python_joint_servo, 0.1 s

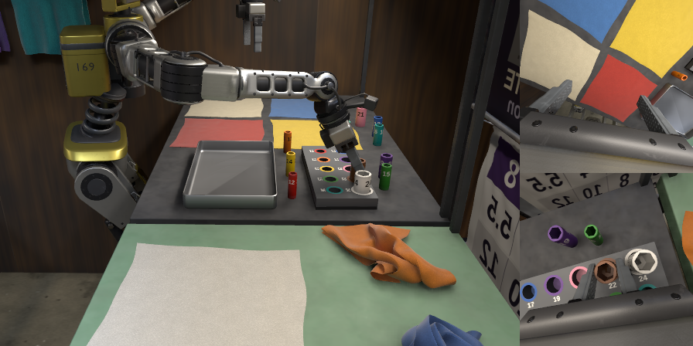R joints 97 78 -104 86 77 -58 32, 513 -522 59, 46 -15 -88, -32 -95 0, 32. L joints 117 14 -90 87 -64 97 -105, 404 7 243, 0 0 -100, 0 -100 0, 110. Torso joints 368. Base. Camera 15 -1429 507, 25 87 -42, 96 -27 1
right.servo_j([1.694, 1.359, -1.816, 1.503, 1.346, -1.006, 0.554])
right.gripper.move(0.032)
left.servo_j([2.049, 0.250, -1.579, 1.524, -1.111, 1.698, -1.840])
left.gripper.move(0.110)
torso.move(0.368)
base.move(0.000, 0.000, 0.000)

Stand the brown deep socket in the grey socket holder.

right.servo_j([1.686, 1.358, -1.818, 1.502, 1.342, -0.996, 0.558])
right.gripper.move(0.022)
left.servo_j([2.049, 0.251, -1.579, 1.526, -1.111, 1.697, -1.839])
